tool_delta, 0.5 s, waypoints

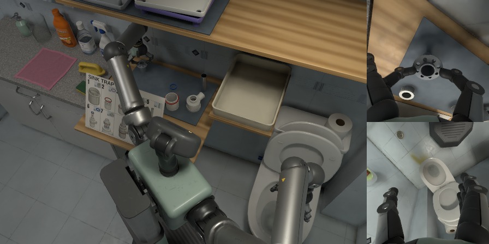R 345 1111 377, 0 100 0, -56 0 83, 126, tips 0 -75 145, 23 74 147, 0 74 147, -23 74 147. L -291 1272 1249, 1 100 1, 100 -1 2, 43, tips 0 31 129, 23 -103 129, 0 -30 131, -23 -102 129. Base. Camera 1339, -4 83 55, 100 4 0

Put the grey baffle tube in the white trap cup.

R500499500 L500500500500500500483t500492498i500505504m500511497r500506505 B500501500
